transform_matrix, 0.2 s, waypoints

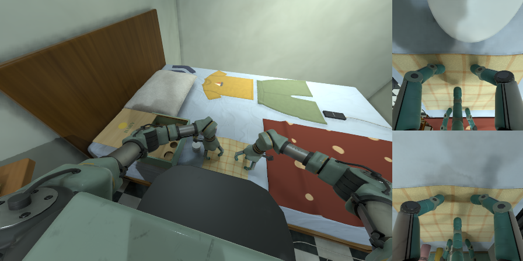R 507 -150 519, 1 20 -98, -85 52 10, 58, tips 0 -38 147, 32 18 147, -31 18 147. L 508 28 520, -1 -21 -98, 88 46 -11, 56, tips 0 36 147, 31 -18 147, -31 -18 147. Base. Camera 100 20 1214, 62 17 -77, 26 -96 0
right matrix: -0.524 -0.852 0.010 0.507 -0.833 0.515 0.201 -0.150 -0.176 0.097 -0.980 0.519; gripper: 0.058; thumb: 0.000 -0.038 0.147; index: 0.032 0.018 0.147; middle: -0.031 0.018 0.147
left matrix: -0.476 0.880 -0.008 0.508 0.861 0.464 -0.207 0.028 -0.178 -0.105 -0.978 0.520; gripper: 0.056; thumb: 0.000 0.036 0.147; index: 0.031 -0.018 0.147; middle: -0.031 -0.018 0.147
base: 0.000 0.000 0.000

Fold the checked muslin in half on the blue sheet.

right matrix: -0.524 -0.852 0.004 0.501 -0.834 0.514 0.203 -0.152 -0.175 0.103 -0.979 0.516; gripper: 0.049; thumb: 0.000 -0.032 0.147; index: 0.028 0.016 0.147; middle: -0.027 0.016 0.147
left matrix: -0.476 0.879 -0.008 0.504 0.861 0.464 -0.207 0.031 -0.178 -0.105 -0.978 0.519; gripper: 0.048; thumb: 0.000 0.031 0.147; index: 0.026 -0.015 0.147; middle: -0.026 -0.015 0.147
